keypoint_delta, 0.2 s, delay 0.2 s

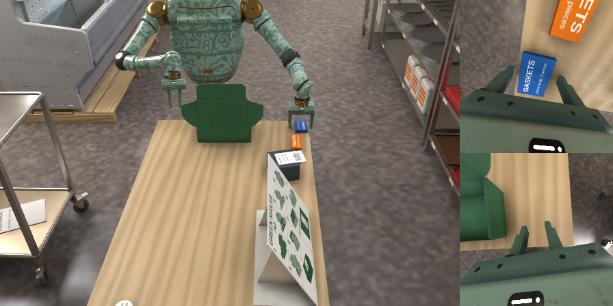R -303 1058 1882, 1 87 -50, -100 -2 -5, 34. L 285 1158 1822, 0 100 0, -100 0 7, 88. Base. Camera 1176, -2 58 81, 100 4 0

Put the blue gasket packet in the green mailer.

R500500501 L501503501500501499500500499 B500500500
